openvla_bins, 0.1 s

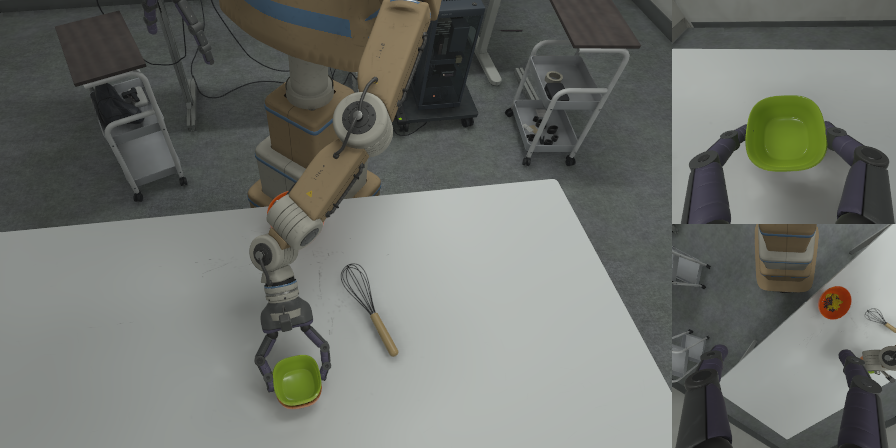R -278 -324 844, 0 59 80, 79 49 -36, 126, tips 0 -74 146, 0 74 147. L -69 278 863, 17 98 8, -97 18 -13, 76, tips 0 49 146, 0 -44 147. Camera 914, 0 -60 -80

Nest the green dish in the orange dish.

128 128 128 128 128 128 255 128 128 128 128 128 128 128 128 128 128 128 128 124 128 128 128 128 128 128
